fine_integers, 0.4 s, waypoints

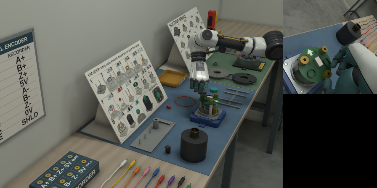R 531 -383 105, 0 0 -100, 37 93 0, 13, tips 17 27 107, 17 67 108, 7 43 74, -10 40 66, -21 39 59. Base. Camera 1256 756 797, -33 -82 -46, -93 37 0
53141,-38295,10452,-5935,-30842,-39,1287,1743,2723,10676,1727,6682,10754,650,4337,7419,-1012,4000,6607,-2105,3945,5933,0,0,0

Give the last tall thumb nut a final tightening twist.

53277,-38272,9249,-6075,-30841,31,1343,1671,2737,10676,1719,6657,10742,650,4343,7435,-1019,3985,6567,-2139,3940,5880,11,-5,0
